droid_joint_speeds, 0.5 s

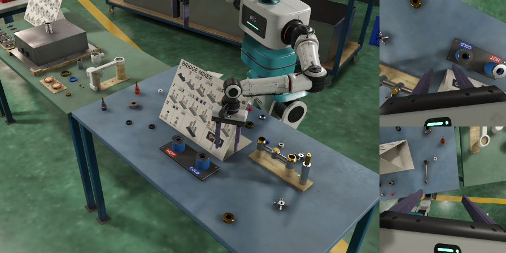R joints 119 62 -88 109 -67 111 -129, 380 -300 340, 0 0 -100, 0 -100 0, 128. L joints 85 64 -89 87 -97 84 -108, 505 428 113, 7 6 -100, 75 -66 1, 63. Torso joints 379. Base. Camera 1164 1502 1168, -33 -72 -61, -91 42 0

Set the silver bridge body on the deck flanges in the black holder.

[0.00, 0.00, 0.00, 0.00, 0.00, 0.00, 0.00, 0.00, -0.06, 0.82, 0.10, 0.66, 0.12, 0.09, 1.07, 0.53, 0.000, 0.000, 0.000, 0.000]
